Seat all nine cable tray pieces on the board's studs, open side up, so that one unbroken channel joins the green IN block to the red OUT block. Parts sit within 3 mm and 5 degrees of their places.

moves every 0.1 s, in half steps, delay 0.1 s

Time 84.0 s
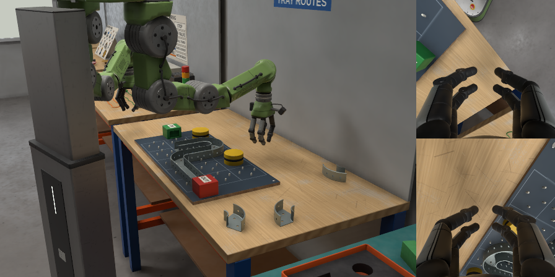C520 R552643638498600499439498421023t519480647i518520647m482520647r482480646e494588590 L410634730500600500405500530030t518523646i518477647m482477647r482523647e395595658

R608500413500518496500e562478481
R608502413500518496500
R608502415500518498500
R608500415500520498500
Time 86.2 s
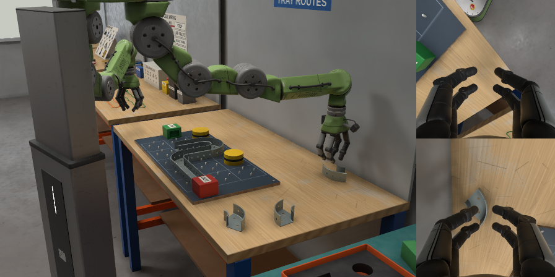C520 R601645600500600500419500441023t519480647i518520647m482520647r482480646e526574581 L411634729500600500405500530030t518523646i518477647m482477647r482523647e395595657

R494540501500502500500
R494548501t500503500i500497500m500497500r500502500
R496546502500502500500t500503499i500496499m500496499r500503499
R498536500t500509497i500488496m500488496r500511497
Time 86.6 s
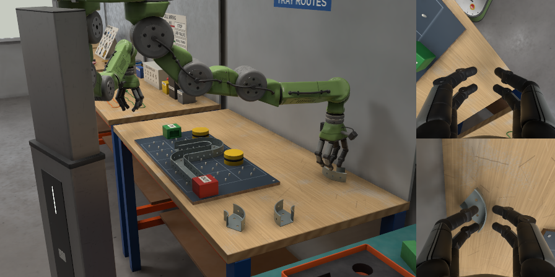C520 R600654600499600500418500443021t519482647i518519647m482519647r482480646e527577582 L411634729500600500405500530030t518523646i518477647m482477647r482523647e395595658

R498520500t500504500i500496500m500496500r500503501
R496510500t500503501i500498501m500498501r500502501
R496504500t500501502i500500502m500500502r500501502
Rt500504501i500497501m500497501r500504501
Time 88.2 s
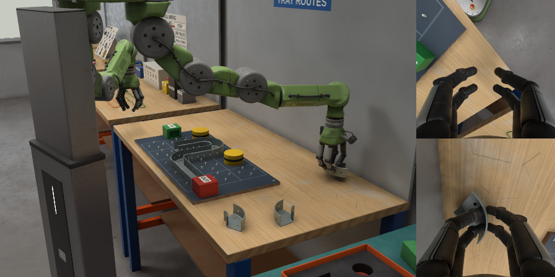C520 R601651600500600500418500443000t519494646i518507646m482507645r482493646e526576581 L411634729500600500405500530030t518523646i518477647m482477647r482523647e395595657

R498442500
R498462500
R498480498
hold
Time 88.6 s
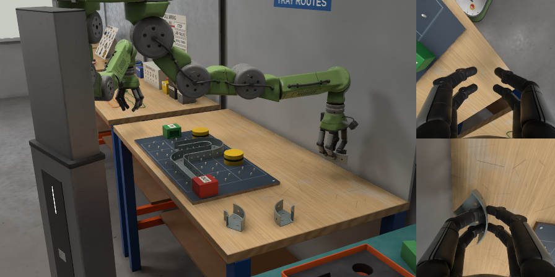C520 R601641600500600500418500443000t519494646i518507646m482507645r482493646e526574581 L410634729500600500405500530030t518523646i518477647m482477647r482523647e395595658

hold
R496496500
hold
hold
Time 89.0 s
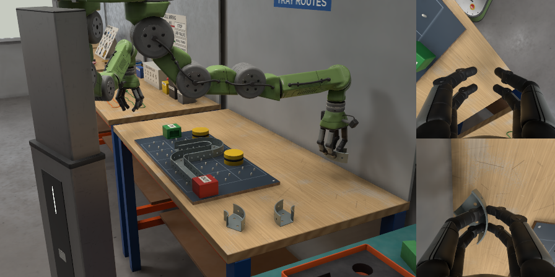C520 R600641600500600500418500443000t519494646i518507646m482507645r482493646e526573581 L411634729500600500405500530030t518523646i518477647m482477647r482523647e395595657

R492498503
R479498506500498500500
R452498516500494500500
R423498527500490498500
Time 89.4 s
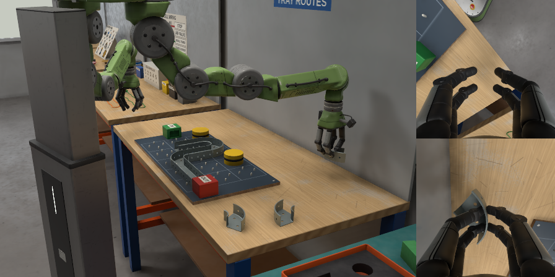C520 R596641602500600500419500442000t519494646i518507646m482507645r482493646e521577581 L411634729500600500405500530030t518523646i518477647m482477647r482523647e395595657

R394498541500488498500
R373498547500486500500
R365500550500484502500
R365500550500484502500
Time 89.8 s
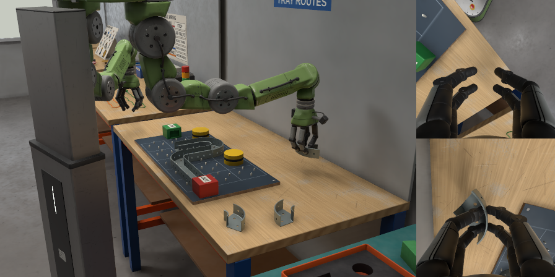C520 R571641612502600500425502434000t519494646i518507646m482507645r482493646e499587582 L410634729500600500405500530030t518523646i518477647m482477647r482523647e395595658

R367502551500486502500
R367502551500486502500
R367502551500484502500
R367500551502484502500
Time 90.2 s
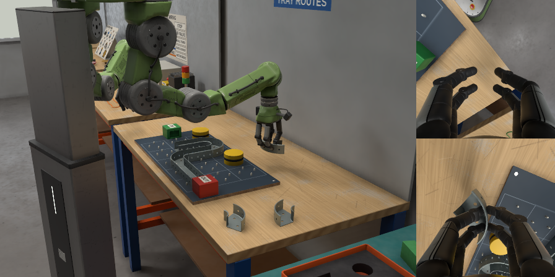C520 R543641622503600500433502426000t518494646i518507646m482507645r482493646e479593579 L410634729500600500405500530030t518523646i518477647m482477647r482523647e395595658

R367500551502484504500
R365500550500484502500
R365502550500484502500
R367502551502484502500e460494480 Le500502500
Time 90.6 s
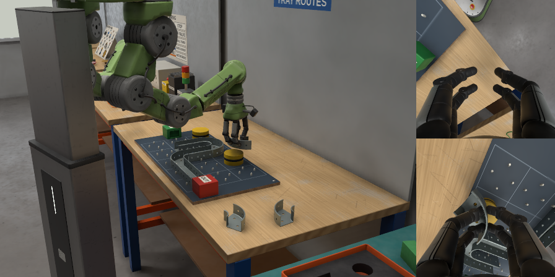C520 R515641633503600501442502418000t518494646i518507646m482507645r482493646e466595574 L410634729500600500405500530030t518523646i518477647m482477647r482523647e395595658

R367500551502486502500
R367500551500486502500
R365502550500484502500t500522487m500471483r500528484
R367500551502484502500
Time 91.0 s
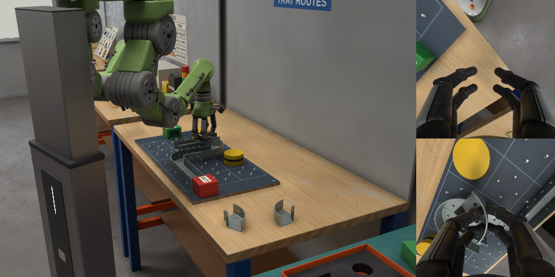C520 R487641644503600501451502413000t518494646i518507646m482507645r482493646e461594572 L410634729500600500405500530030t518523646i518477647m482477647r482523647e395595658

R367500551502484502500
R369502549502486502500
R386512542502488502500
R411526532502490502500
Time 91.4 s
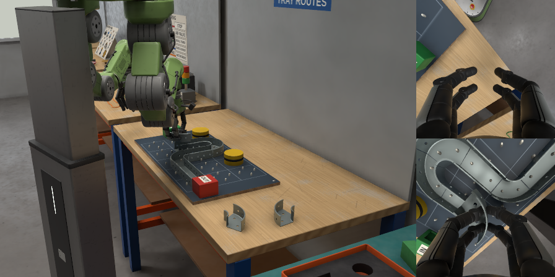C520 R460642654503600501461502408000t518494646i518507646m482507646r482493646e458596578 L410634730500600500405500530030t518523646i518477647m482477647r482523647e395595658

R444538521502494502500
R471544509502496502500
R490536501
R498522498
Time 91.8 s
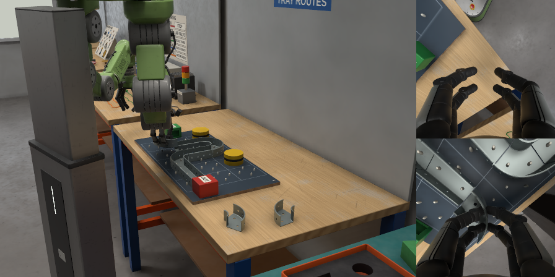C520 R452651658502600501464502407000t518494646i518507646m482507646r482493646e457600581 L410634730500600500405500530030t518523646i518477647m482477647r482523647e395595658

hold
hold
hold
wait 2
R500500496
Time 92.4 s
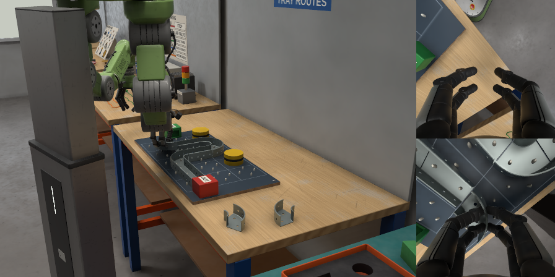C520 R452652658502600502464503407000t518494646i518507646m482507646r482493646e457600580 L410634730500600500405500530030t518523646i518477647m482477647r482523647e395595658

hold
R500500496
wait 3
R502498498
R504500500
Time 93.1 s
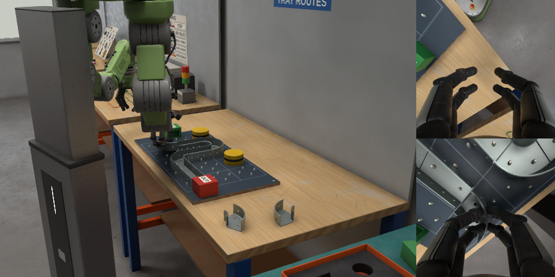C520 R452652657502600502464503407000t518494646i518507646m482507646r482493646e457601580 L410634730500600500405500530030t518523646i518477647m482477647r482523647e395595658

R504502500
R502504498
R500508498
R500512498
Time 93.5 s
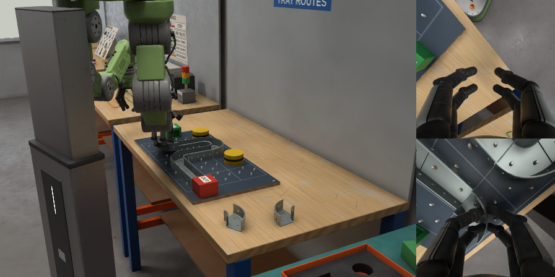C520 R453653658502600502464502407000t518494646i518507646m482507646r482493646e457601580 L410634730500600500405500530030t518523646i518477647m482477647r482523647e395595658

R500512498
R500512498
R500508498
R500504498
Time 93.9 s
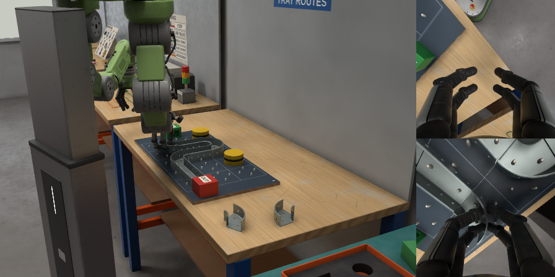C520 R453656658502600502464502407000t518494646i518507646m482507646r482493646e457602580 L410634730500600500405500530030t518523646i518477647m482477647r482523647e395595658

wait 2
Rt500512494i500484492m500485493r500515493
R500498496t500501500i500499500m500499500r500501500
Rt500499500i500501500m500501500r500499500
R500496496t500499500i500501500m500501500r500499500
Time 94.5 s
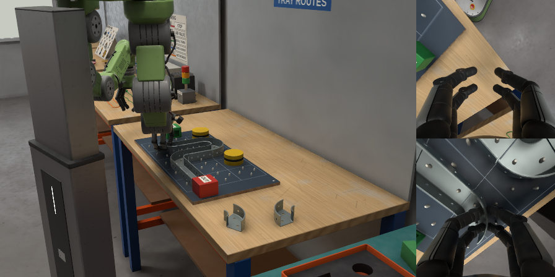C520 R453656658502600502464503407000t518493647i518508646m482508646r482492646e457602580 L410634730500600500405500530030t518523646i518477647m482477647r482523647e395595658

R498490498t500498499i500502499m500501499r500499499
R500480498t500498499i500502499m500502499r500498499
R500462498t500490499i500508500m500509500r500491499
R502448496t500489500i500510500m500512500r500488500
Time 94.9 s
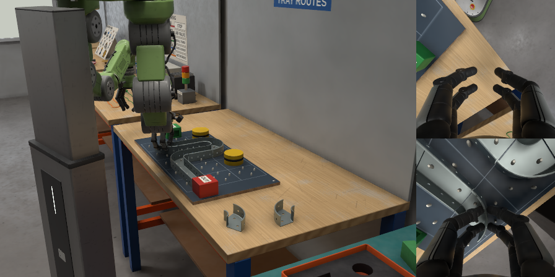C520 R453653658502600502464503407004t518490646i518511646m482510646r482490646e457601580 L410634730500600500405500530030t518523646i518477647m482477647r482523647e395595658

R515448491500502500500i500508501m500509501r500491501
R533458487500506500500m500504501r500496501
R565476474500512500500
R594490460500516500500
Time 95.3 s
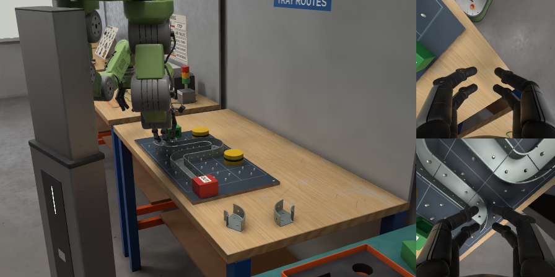C520 R458643656502600503461503408023t518480646i518519646m482520647r482480646e458597578 L410634730500600500405500530030t518523646i518477647m482477647r482523647e395595658

R615498448498518500500
R628500443498520500500
R632500441498522500500
R630500441498522498500
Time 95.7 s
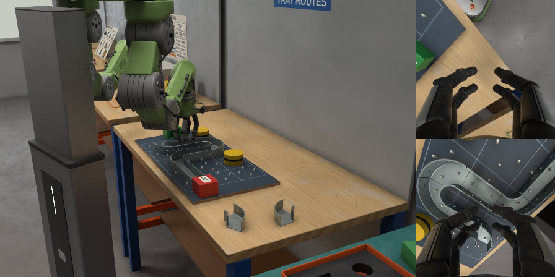C520 R483643646501600502449502414023t518480646i518519647m482520647r482480647e461597572 L410634729500600500405500530030t518523646i518477647m482477647r482523647e395595658

R630500439500522498500
R630502437500522498500
R627500431498522498500
R619500420498522498500
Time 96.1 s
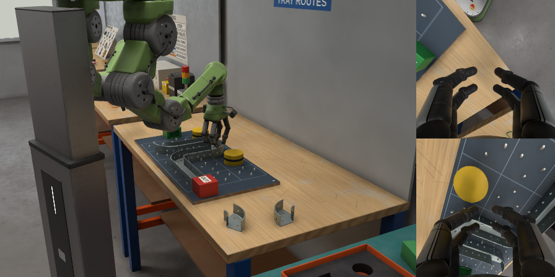C520 R511643633501600502435502424023t518480646i518519647m482520647r482480647e465596572 L410634730500600500405500530030t518523646i518477647m482477647r482523647e395595658

R607500405498522500500
R596500392498522500500
R583500381498522498500
R569500374498524498500
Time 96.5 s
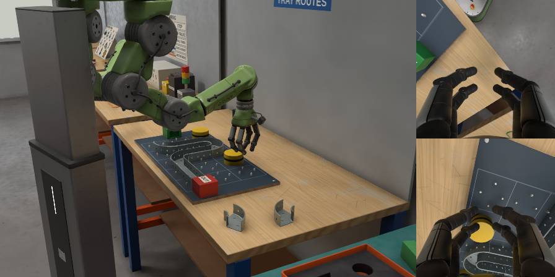C520 R533643613500600502424501435023t518480646i518519647m482520647r482480647e469595571 L410634730500600500405500530030t518523646i518477647m482477647r482523647e395595658

R558500369498522498500
R548500364498522498500
R536502361498522500500
R523504357496522500500
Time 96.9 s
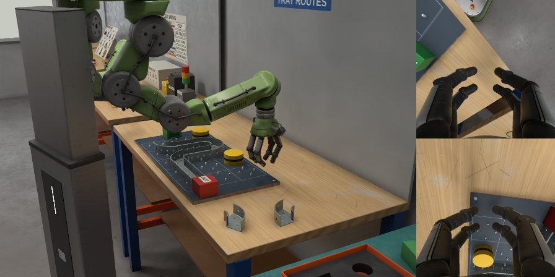C520 R545643585501600502414502449023t518480646i518519647m482520647r482480647e471594566 L410634729500600500405500530030t518523646i518477647m482477647r482523647e395595658

R511502356496522500500
R499502355498522500500
R484502358498522500500
R468504363496522500500
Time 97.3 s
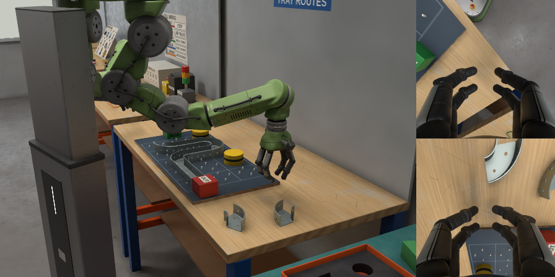C520 R547644555500600502407501464023t518480646i518519647m482520647r482480647e471594562 L410634729500600500405500530030t518523646i518477647m482477647r482523647e395595658

R438504378496522502500
R412504402498522502500
R401502441498520502500
R406500474498516502500e435508528
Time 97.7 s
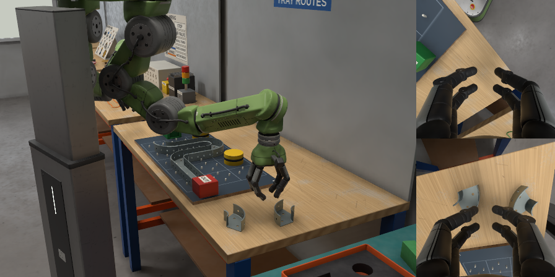C520 R533644531501600501402501479023t518480646i518519647m482520647r482480647e461594563 L411634729500600500405500530030t518523646i518477647m482477647r482523647e395595658

R434500492498510502500e454508524
R466502499498504502500e477504514
R488502499e492498505
Re498498500
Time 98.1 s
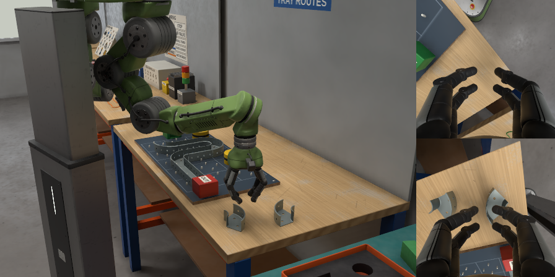C520 R521644530501600500401501485023t518480646i518519647m482520647r482480647e454595566 L410634730500600500405500530030t518523646i518477647m482477647r482523647e395595658

R500502498
hold
hold
hold
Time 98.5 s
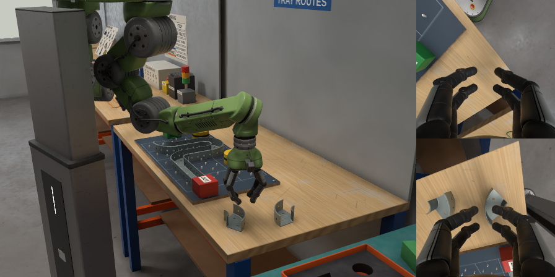C520 R521645529500600500401500485023t518480646i518519647m482520647r482480647e455595566 L410634729500600500405500530030t518523646i518477647m482477647r482523647e395595658

R498500500
R498500500
hold
hold
R498512500
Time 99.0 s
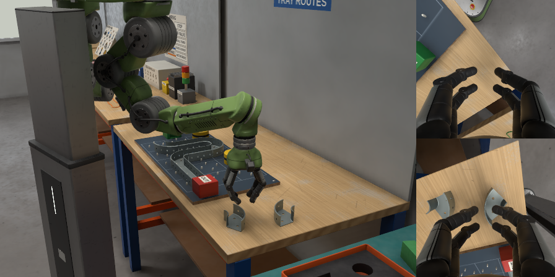C520 R521644530500600500401500485023t518480646i518519647m482520647r482480647e454595566 L410634729500600500405500530030t518523646i518477647m482477647r482523647e395595658

R498526502
R500540504
R500548502t500502500i500498500m500497500r500503500
R500548500i500496499m500495499r500504499
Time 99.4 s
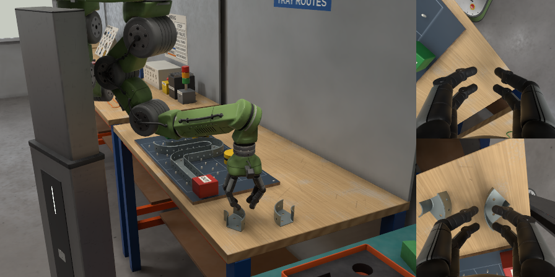C520 R521652530500600500401500485023t518480646i518519647m482520647r482481647e454598566 L410634729500600500405500530030t518523646i518477647m482477647r482523647e395595658

R500538498t500508497i500487495m500487495r500513495
R498524498t500503500i500496500m500496500r500504500
R498512498t500503501i500498501m500497501r500502501
Rt500501502i500501503r500499503
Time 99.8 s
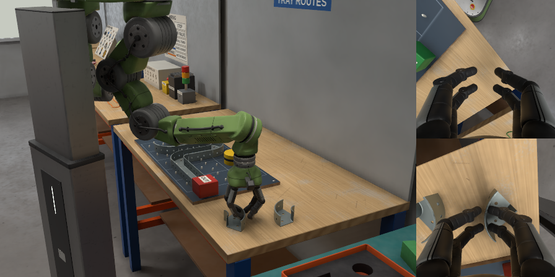C520 R521658530500600500401500485011t518485646i518513646m482512646r482487646e453600567 L410634729500600500405500530030t518523646i518477647m482477647r482523647e395595658

R498502500t500503501i500497501m500497501r500503501
R498502500t500505500i500496500m500495500r500504500
Rt500505500i500495500m500495500r500505500
R500502498t500505500i500495500m500495500r500505500
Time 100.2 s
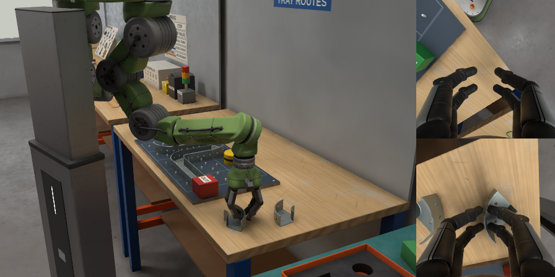C520 R521659530500600500401500485003t518490647i518509647m482509647r482490647e453601567 L410634729500600500405500530030t518523646i518477647m482477647r482523647e395595658

Rt500505500i500495500m500499500r500505500
Rt500504498i500494497m500493497r500506497
Rt500512493i500482490m500480489r500518490
R498496498t500519489i500471482m500470482r500528483
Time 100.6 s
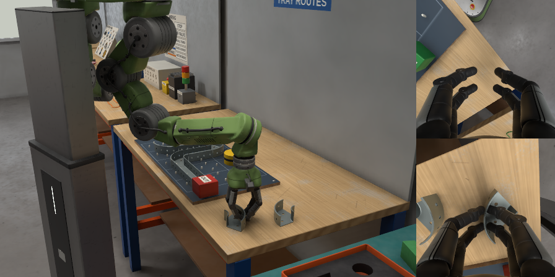C520 R521659530500600500401500485000t518493646i518507646m482508647r482493646e453601567 L410634729500600500405500530030t518523646i518477647m482477647r482523647e395595658

R498486498t500521488i500470481m500468480r500530481
R500468500500502500500
R500452500m500470481
R500436498
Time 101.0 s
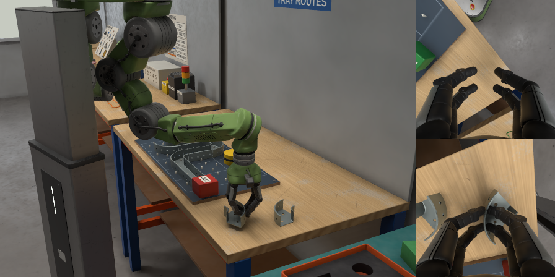C520 R521653530500600500401500486000t518493646i518506646m482506646r482493646e453599567 L410634729500600500405500530030t518523646i518477647m482477647r482523647e395595658

R498434498
R498446498
R498464498
R500482500
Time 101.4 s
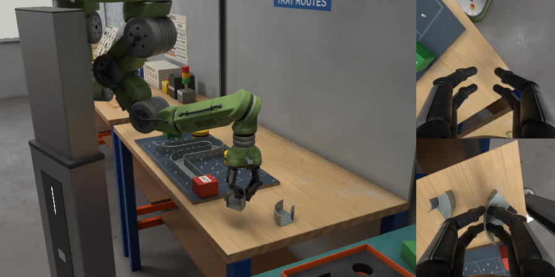C520 R521642530500600500401500486000t518493646i518506646m482506646r482493646e454594566 L410634729500600500405500530030t518523646i518477647m482477647r482523647e395595658

R500492500
hold
hold
R506500497
R518500498
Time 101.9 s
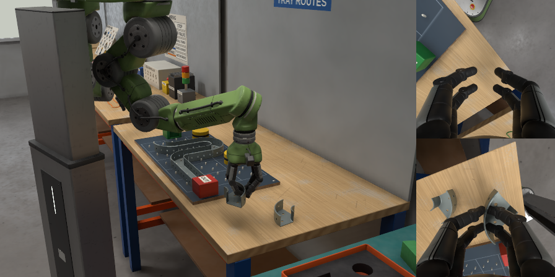C520 R521641530500600500401500486000t518493646i518506646m482506646r482493646e455594566 L410634729500600500405500530030t518523646i518477647m482477647r482523647e395595658

R546500500500502500500
R574500506500506500500
R591500534500508500500
R595500567500508500500
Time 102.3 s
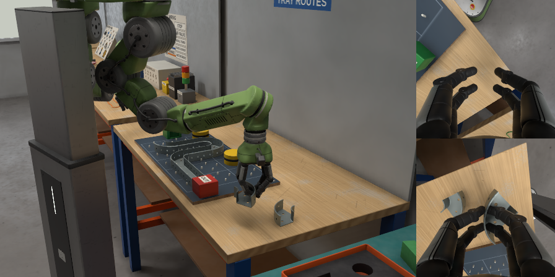C520 R532641532499600500401499489000t518493646i518506646m482506646r482493646e466594561 L410634729500600500405500530030t518523646i518477647m482477647r482523647e395595658

R573498601500508498500
R547496625502510498500
R522496638502510498500
R508498639502510498500
